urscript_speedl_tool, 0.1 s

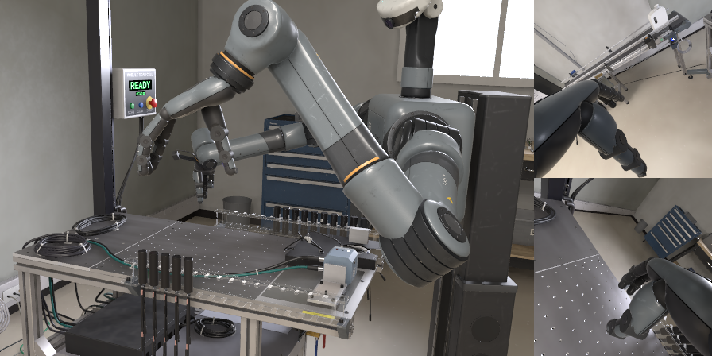R -204 453 1756, 2 100 -3, -6 3 100, 56, tips 17 10 123, 27 83 125, 6 83 125, -13 40 67. L -108 156 786, 0 100 0, 100 0 -3, 96, tips 17 13 122, 29 -106 123, 6 -107 125, -18 -107 121. Base. Camera 570, 1 21 98, 100 -3 0

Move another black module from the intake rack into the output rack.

speedl(in_tool([0.061, -0.210, -0.063, 0.21, -0.14, -1.38]), a=5) # right
rq_move(106) # right
set_thumb([0.000, 0.000, 0.000]) # right
set_index([0.000, 0.000, 0.000]) # right
set_middle([0.000, 0.000, 0.000]) # right
set_ring([0.000, 0.000, 0.000]) # right
speedl(in_tool([0.000, 0.000, 0.000, 0.00, 0.00, 0.00]), a=5) # left
rq_move(0) # left
set_thumb([0.000, 0.000, 0.000]) # left
set_index([0.000, 0.000, 0.000]) # left
set_middle([0.000, 0.000, 0.000]) # left
set_ring([0.000, 0.000, 0.000]) # left
set_base([0.000, 0.000, 0.00])
